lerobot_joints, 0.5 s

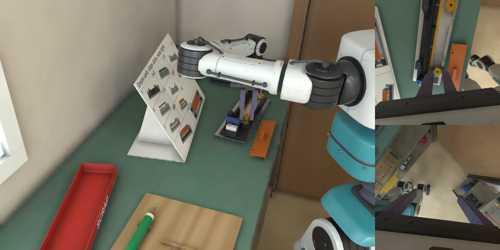R joints -1 113 34 122 -52 102 -136, 290 -331 321, 0 0 -100, 0 -100 0, 128. L joints 92 54 -102 113 88 -80 37, 415 233 66, 0 0 -100, -38 -93 0, 24. Torso joints 367. Base. Camera -620 752 782, 80 -24 -55, -28 -96 1
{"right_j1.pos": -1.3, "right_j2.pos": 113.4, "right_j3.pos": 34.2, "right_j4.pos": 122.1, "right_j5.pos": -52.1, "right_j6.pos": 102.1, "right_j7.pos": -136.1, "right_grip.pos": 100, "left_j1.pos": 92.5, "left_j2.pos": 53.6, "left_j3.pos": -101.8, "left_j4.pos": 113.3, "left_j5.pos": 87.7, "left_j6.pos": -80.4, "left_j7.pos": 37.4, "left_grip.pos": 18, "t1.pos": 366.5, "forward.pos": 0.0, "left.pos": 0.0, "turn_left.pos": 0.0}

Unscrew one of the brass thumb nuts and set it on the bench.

{"right_j1.pos": -1.2, "right_j2.pos": 113.9, "right_j3.pos": 34.5, "right_j4.pos": 121.6, "right_j5.pos": -51.6, "right_j6.pos": 102.4, "right_j7.pos": -136.2, "right_grip.pos": 100, "left_j1.pos": 92.1, "left_j2.pos": 54.0, "left_j3.pos": -100.7, "left_j4.pos": 113.5, "left_j5.pos": 87.6, "left_j6.pos": -81.1, "left_j7.pos": 99.4, "left_grip.pos": 0, "t1.pos": 363.5, "forward.pos": -0.1, "left.pos": -0.1, "turn_left.pos": 0.0}
